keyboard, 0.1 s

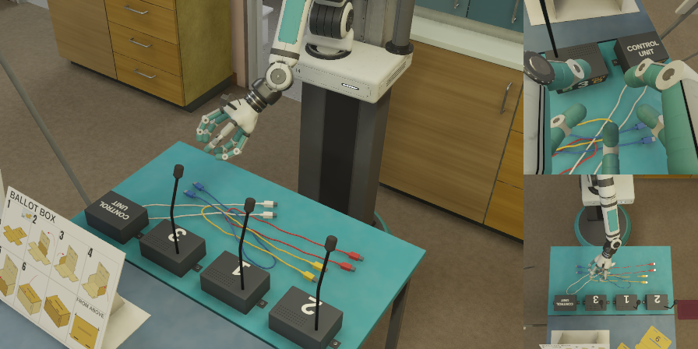R -138 993 1355, -71 63 -31, 4 48 88, 60, tips 0 -43 147, 32 -10 147, 21 29 147, -21 29 147, -32 -11 147. Base. Camera 2053, 0 63 78, 100 1 0

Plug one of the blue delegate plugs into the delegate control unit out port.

> a15 f19 w8 i2 e7 x12 thumb 0 4 1
